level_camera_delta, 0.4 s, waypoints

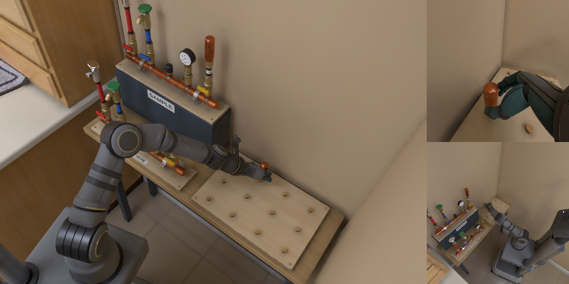R 207 1036 697, 41 74 53, 79 0 -61, 35, tips 13 15 104, 18 63 106, 4 63 105. Base. Camera 1105, 3 78 62, 100 -4 0

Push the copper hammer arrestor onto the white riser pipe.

R504507505500500500487t500507500i500491500m500494500 B500500500
